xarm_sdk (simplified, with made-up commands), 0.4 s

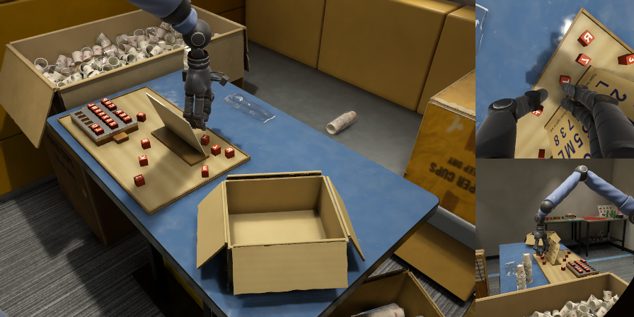R 566 -845 826, -2 0 -100, -98 18 2, 23, tips 0 -24 177, 15 21 178, -15 22 178. Base. Camera -432 -1117 1492, 77 13 -62, 16 -99 0
arm.set_servo_cartesian([566.3, -845.0, 826.4, 179.1, 0.1, -100.1])
arm.set_gripper_position(130)
arm.move_thumb(0.0, -23.9, 176.6)
arm.move_index(15.2, 21.4, 177.9)
arm.move_middle(-15.2, 22.4, 177.7)
base.move(0.0, 0.0, 0.0)

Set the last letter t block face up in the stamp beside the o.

arm.set_servo_cartesian([541.6, -865.8, 814.0, 178.9, 0.4, -82.5])
arm.move_thumb(0.0, -24.4, 176.9)
arm.move_index(15.2, 21.2, 177.7)
arm.move_middle(-15.2, 22.5, 177.7)
